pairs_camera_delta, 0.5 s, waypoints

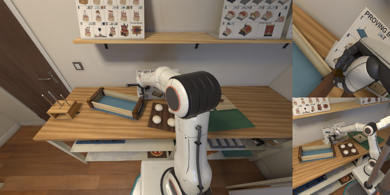R -40 -23 894, 1 72 69, -5 -69 72, 24, tips 21 43 177, 34 87 178, 9 90 178, -14 57 94, -30 56 84. Base. Head 0 44. Camera 1615, 0 -72 -70

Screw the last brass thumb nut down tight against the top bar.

position x=+0 y=+0 z=+0 rotation rx=+0.0 ry=+0.7 rz=+0.9 grip=-18 thumb thumb_x=+1 thumb_y=+14 thumb_z=-4 index index_x=-1 index_y=-4 index_z=-2 middle middle_x=-1 middle_y=-7 middle_z=-2 ring ring_x=+0 ring_y=+0 ring_z=-6 little little_x=+1 little_y=+1 little_z=-6 | base forward=+0 left=+0 turn_left=+0.0
